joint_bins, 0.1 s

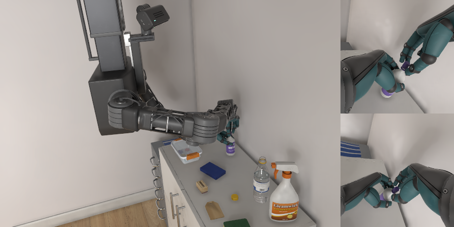R joints 83 24 -100 93 73 -42 15, 529 55 134, 1 -2 -100, 49 87 -1, 24, tips 15 27 124, 24 67 125, 6 66 125, -10 41 66. L joints 18 15 -61 100 -45 -89 157, 533 57 81, 86 -23 -46, -26 -97 0, 37, tips 16 -19 124, 21 -70 126, 4 -72 125, -13 -71 121. Torso joints 460. Base. Camera 231 -1313 955, 0 90 -44, 100 -4 -9

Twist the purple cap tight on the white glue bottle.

123 125 135 117 153 119 81 64 128 128 128 128 128 128 128 128 128 128 128 128 128 128 128 128 128 128 128 60 128 128 128 128 128 128 128 128 128 128 128 128 128 128 128 128
